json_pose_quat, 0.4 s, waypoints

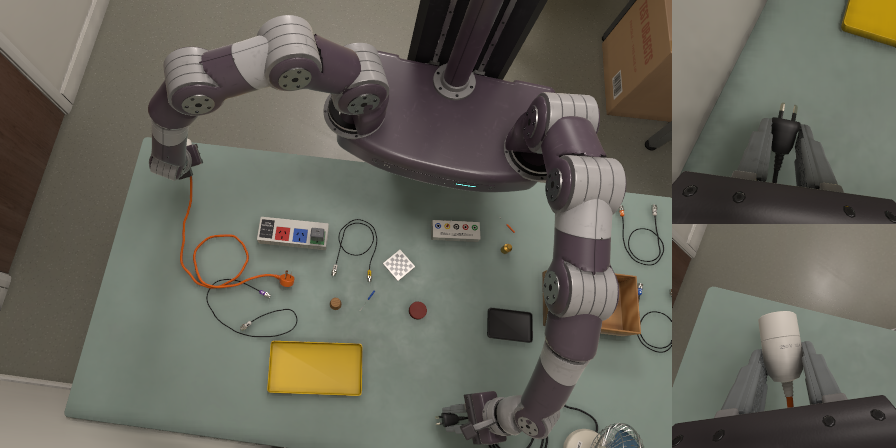R 154 -608 93, -43 -26 -86, -53 85 1, 39. L 605 174 77, 23 -45 -87, -93 -35 -6, 28. Base. Camera 579 -98 1175, -30 -8 -95, -25 97 0
{"right": {"position": [0.154, -0.608, 0.093], "rotation": [0.253, 0.269, -0.927, 0.066], "gripper": 0.039}, "left": {"position": [0.605, 0.174, 0.077], "rotation": [0.123, 0.790, -0.556, 0.229], "gripper": 0.028}, "base": [0.000, 0.000, 0.000]}

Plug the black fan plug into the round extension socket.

{"right": {"position": [0.207, -0.487, 0.171], "rotation": [0.149, 0.080, -0.985, 0.016], "gripper": 0.001}, "left": {"position": [0.561, 0.116, 0.117], "rotation": [0.143, 0.789, -0.554, 0.222], "gripper": 0.018}}
